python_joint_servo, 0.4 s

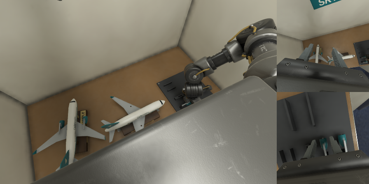R joints 66 57 -124 115 -62 -45 -121, 280 -469 44, 1 -34 -94, -100 -3 1, 44. L joints 151 1 -106 100 -72 28 -18, 485 17 638, 50 5 -87, -37 -89 -26, 62. Torso joints 945. Base. Head -26 61. Camera 109 -29 766, 44 -21 -87, -44 -90 0
right.servo_j([1.148, 0.995, -2.166, 2.008, -1.090, -0.783, -2.120])
right.gripper.move(0.044)
left.servo_j([2.627, 0.010, -1.849, 1.746, -1.261, 0.488, -0.311])
left.gripper.move(0.062)
torso.move(0.945)
base.move(0.000, 0.000, 0.000)
head.move(-0.450, 1.059)

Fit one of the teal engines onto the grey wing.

right.servo_j([1.104, 0.976, -2.162, 1.952, -1.026, -0.790, -2.171])
left.servo_j([2.627, 0.011, -1.849, 1.747, -1.261, 0.488, -0.311])
base.move(0.000, 0.000, 0.001)
